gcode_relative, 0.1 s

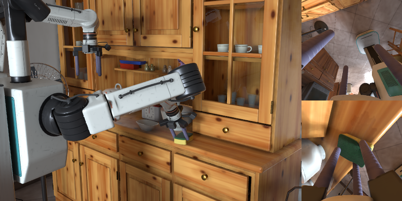R 767 -186 35, 53 -1 -85, -31 -93 -19, 58. L 540 183 339, 0 0 -100, -17 -99 0, 116. Camera -558 -1005 536, 78 59 -21, 60 -80 -2

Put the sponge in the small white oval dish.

T1 G91 G1 X-0.8 Y10.5 Z2.9 A0.0 B0.0 C0.0 S56.7
